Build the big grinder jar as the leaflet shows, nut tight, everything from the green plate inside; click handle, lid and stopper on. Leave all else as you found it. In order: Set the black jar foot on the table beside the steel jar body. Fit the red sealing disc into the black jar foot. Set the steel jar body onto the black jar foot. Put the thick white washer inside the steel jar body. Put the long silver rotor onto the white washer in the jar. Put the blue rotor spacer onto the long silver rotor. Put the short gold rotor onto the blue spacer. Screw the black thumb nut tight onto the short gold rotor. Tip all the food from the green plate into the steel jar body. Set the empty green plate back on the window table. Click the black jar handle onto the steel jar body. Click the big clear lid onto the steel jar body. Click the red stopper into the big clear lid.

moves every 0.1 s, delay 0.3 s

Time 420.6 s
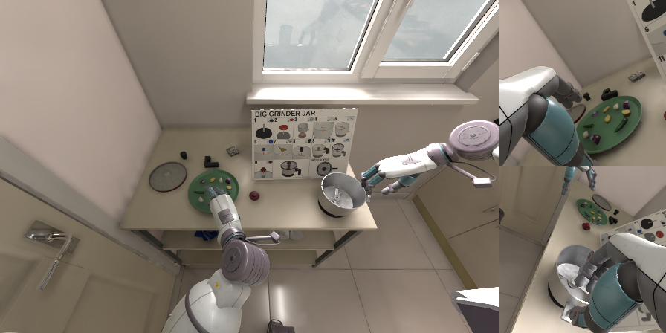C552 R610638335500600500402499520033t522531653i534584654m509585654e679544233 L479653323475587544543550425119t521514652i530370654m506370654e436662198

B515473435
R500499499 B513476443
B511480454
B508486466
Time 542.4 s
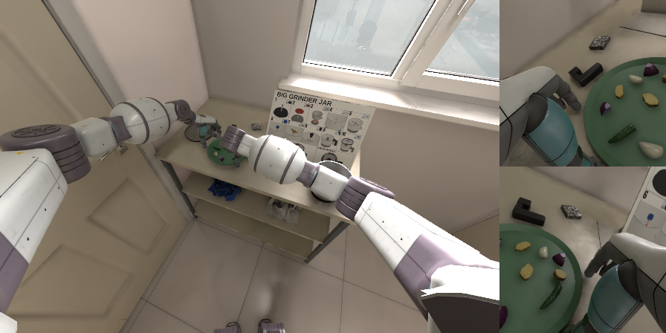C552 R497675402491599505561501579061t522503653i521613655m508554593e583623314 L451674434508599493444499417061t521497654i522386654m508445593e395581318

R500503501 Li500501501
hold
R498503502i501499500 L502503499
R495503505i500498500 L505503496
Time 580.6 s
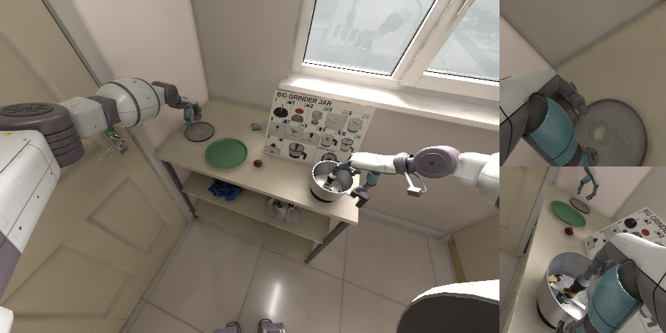C552 R594648350489599510427486566051t521509653i521606655m509555593e676548244 L427659453500600501478501402055t521480653i533404655m509404654e396570322

R500508500
R500510501t500502501
R499511501
R499513501
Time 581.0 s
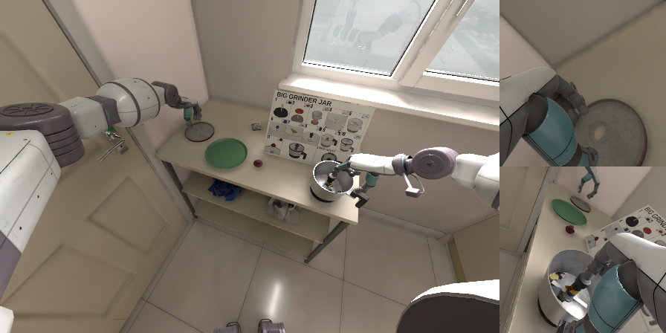C552 R594649350490599509426487566053t521508653i521606655m509555593e676550245 L427659453500600501478501402056t521480653i533404655m509404654e396570322

R500516501t500505500
R500518501
R500520501t501506500
R501502502500500500500i500499500 L501502502
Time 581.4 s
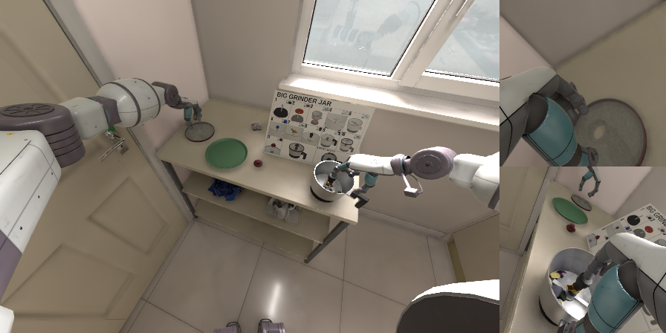C552 R594650351491599509426487567054t521507653i521607655m509555593e676552245 L427659453500600501478501402056t521480653i533404655m509404654e397570323

R501502502501500502500t501506501i500498500
L501498503
hold
Rt498503500
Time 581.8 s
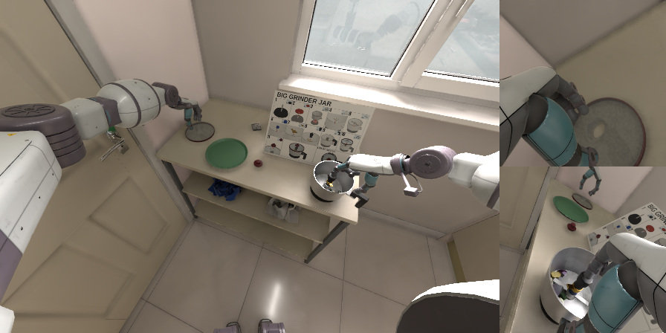C552 R594649350492599507426490567049t522512653i521607654m509555593e676551245 L427660452500600500478500402056t521480653i533404655m509404654e396571322

hold
R499503501t499502500 L501502502
R498495501502500502500t499502500 L504510504
R498486501503500503500 L508519505
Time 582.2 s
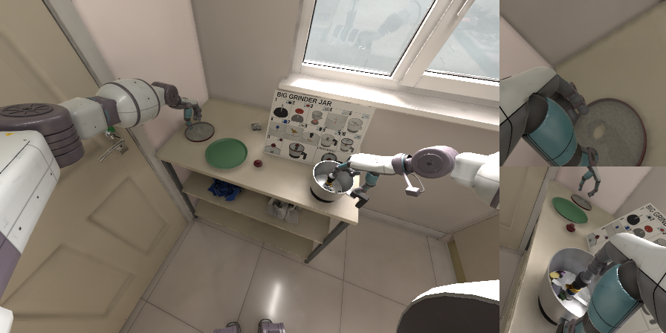C552 R594649350491599508426488567049t522511653i521606654m509555593e676550245 L427659453500600501478501402055t521480653i533404655m509404654e396570322

R499480500t499500500 L509524504
R499479499502499502500t500498500 L505523503
R499486500 L502520501
Rt501498500 L500516499
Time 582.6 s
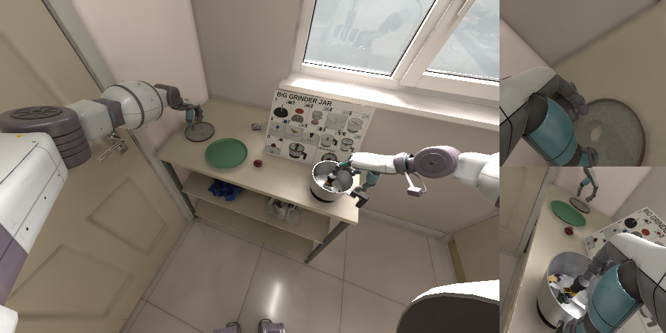C552 R594645350489599511427484566048t521512653i521606654m509555593e676543244 L429664454500600500478500402055t521480653i533404655m509404654e401575323

L500509500
R500501500
Rt500499500 L500502500
hold
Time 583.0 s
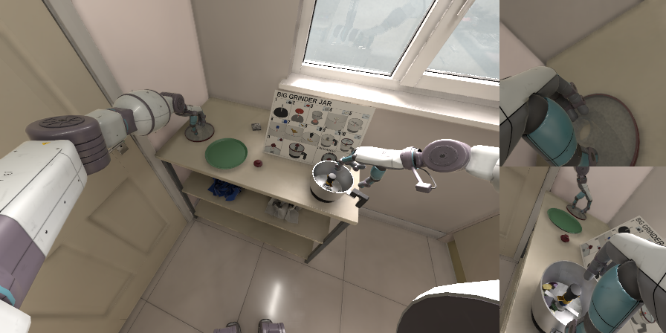C552 R593640350487598512426482565050t521510653i521606654m509555593e676540244 L430672454500600500478500402056t521480653i533404655m509404654e406579324

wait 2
Lt500498500i500502500m500501500
Lt500495500i500505500m500505500
Lt500491500i500509500m500508500
Lt500488500i500511500m500510500
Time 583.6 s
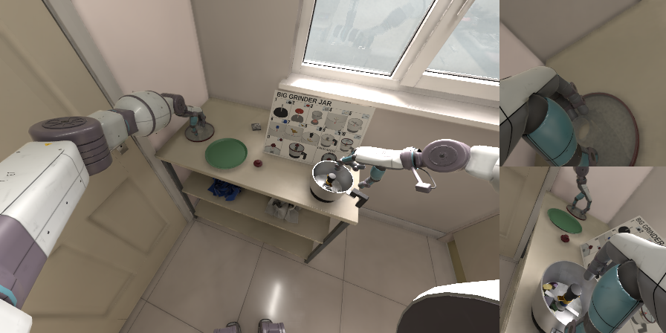C552 R593640350487598512427482565050t521510653i521606654m509555593e676540244 L430672455500600500478500402055t521480653i533404655m509404654e406579324

L500502500t500489500i500506500m500499500
Lt501494499i500503499m500502499
Lt501486496i499506498m499506497
Lt502477493i498512497m499513496
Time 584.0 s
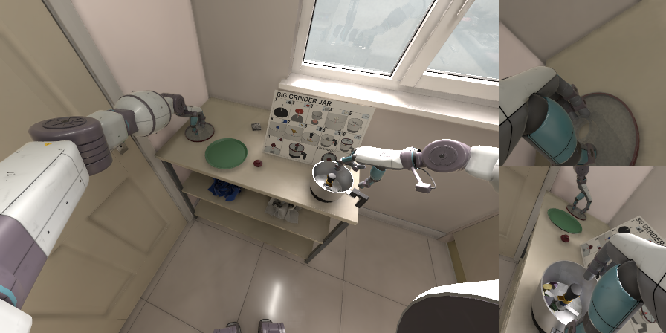C552 R593640350487598512427482565050t521510653i521606654m509555593e676540244 L430671455500600500478500402039t521472654i534413655m509411655e406579324

Lm499511497
Lt502476493i499515496m500513496
Lt502476493
Lm500513496
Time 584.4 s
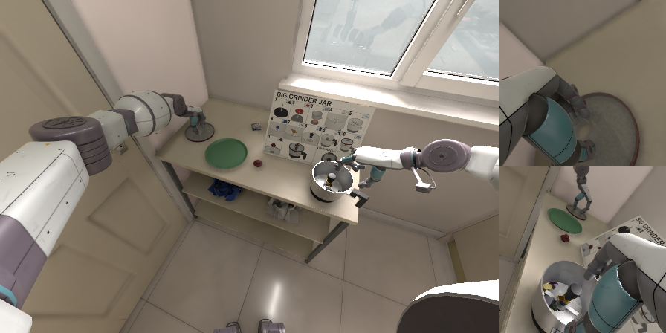C552 R593640350487598512427482565050t521510653i521606654m509555593e676540244 L430672455500600501478501402035t522468652i533414654m508413653e406579324

hold
R501500501 L500500500
R511500507 L501490499
R523500515 L504477498500501500500e486482499
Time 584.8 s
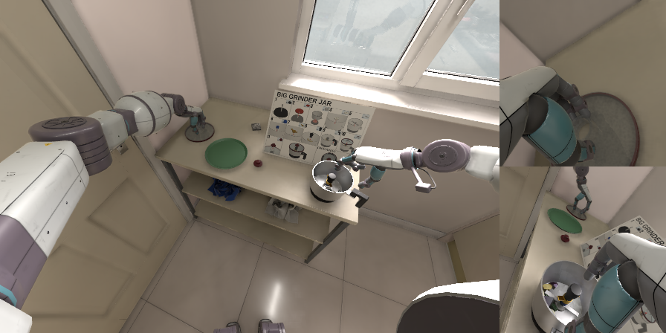C552 R593640350487598512427482565050t521510653i521606654m509555593e676540244 L430672455500600500478500402034t521468652i534415654m509413653e406579324

R534499523 L515467491500503500500e479472497
R543500528 L529466481500505500500e475470494
R547501530 L539471472500506500500e476473493
R548501531 L546477469499506499500e481476494
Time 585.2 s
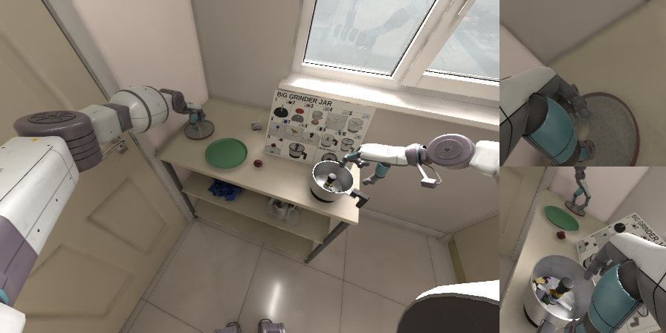C552 R602640356487598512426482565050t521510653i521606654m509555593e676542244 L433663453500600501476501403034t521469653i534415654m509413653e400572323

R547500531500501499500 L550483467499506499500e488481497
R544501530 L551487466499506500500e493485498
R537499526 L551487467499506500500e497487500
R528501518 L551490466499505499500e500490502
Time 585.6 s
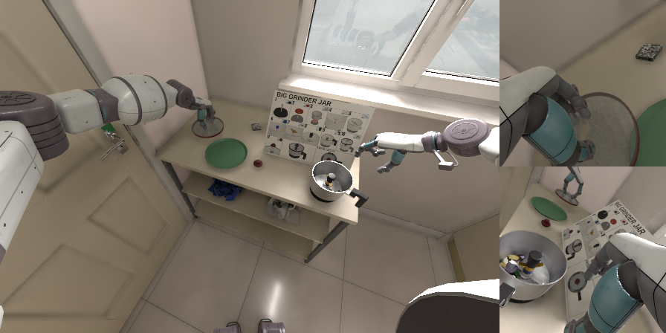C552 R622640370486598512427482565051t521510653i521606654m509555593e675554246 L452653441500600501468501405034t521469653i534415654m509414653e391562321

R515501510 L551493464499505499500e503494503
R505499504 L551490465499506499500e506495504
L551490466499506500500e509495505
L551494466499506500500e512498507
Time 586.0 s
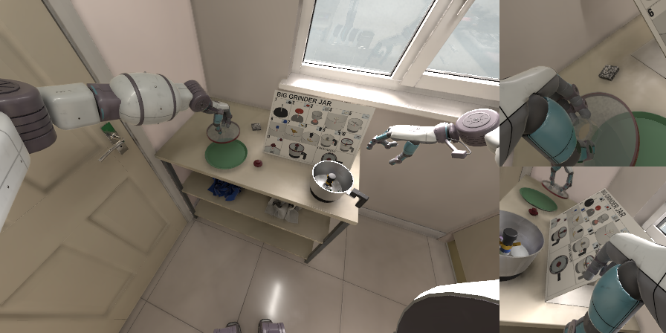C552 R634640378486598512427482566051t521510653i521606654m509555593e673565249 L474649426500600501460501408034t521469653i534415654m509414653e391557321

L552493466499506500500e514498508
L552492467499506499500e516497508
L551493466500506499500e518498509
L551493465500506500500e520500510
